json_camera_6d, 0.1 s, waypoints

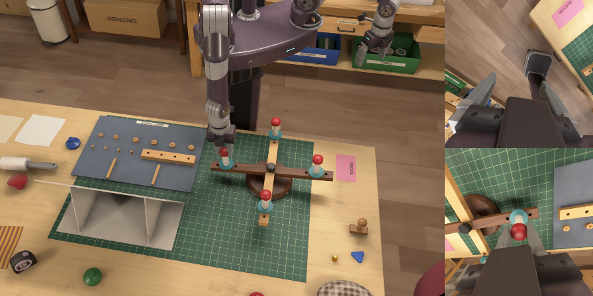R 7 11 1472, 10 63 77, -98 -8 20, 34. L 558 -338 1540, 1 62 78, -91 33 -25, 94. Base. Camera 1311, -1 -62 -78
{"right": {"position": [0.007, 0.011, 1.472], "rotation": [-0.191, 0.770, -0.608, -0.976, -0.085, 0.199], "gripper": 0.034}, "left": {"position": [0.558, -0.338, 1.540], "rotation": [0.416, 0.711, -0.567, -0.910, 0.328, -0.255], "gripper": 0.094}, "base": [0.000, 0.000, 0.000]}

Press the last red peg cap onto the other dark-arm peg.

{"right": {"position": [0.007, 0.008, 1.469], "rotation": [-0.189, 0.774, -0.605, -0.978, -0.091, 0.190], "gripper": 0.024}, "left": {"position": [0.558, -0.337, 1.539], "rotation": [0.416, 0.711, -0.568, -0.910, 0.329, -0.254], "gripper": 0.094}, "base": [0.000, 0.000, 0.000]}
